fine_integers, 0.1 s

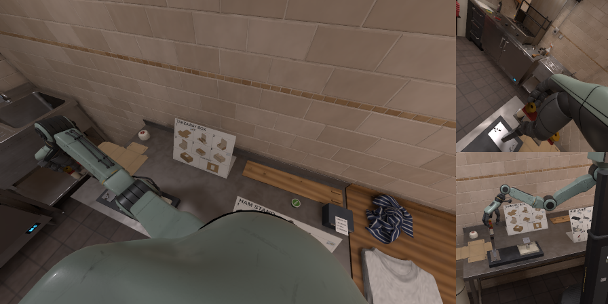R 126 782 354, -3 4 -100, -31 95 5, 46, tips 20 26 149, 32 91 151, 9 92 151, -13 49 79. Base. Head 24 53. Camera 92 33 914, 55 24 -80, 41 -91 0
12643,78231,35441,4920,-30780,-722,4585,1992,2641,14875,3188,9077,15073,860,9195,15082,-1325,4871,7940,0,0,0,4185,9252

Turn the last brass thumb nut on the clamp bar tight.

15224,79266,35315,4694,-30821,-681,3896,1994,2598,14884,3037,8552,15005,763,8390,14948,-1321,4878,7920,30,0,-24,4175,9251
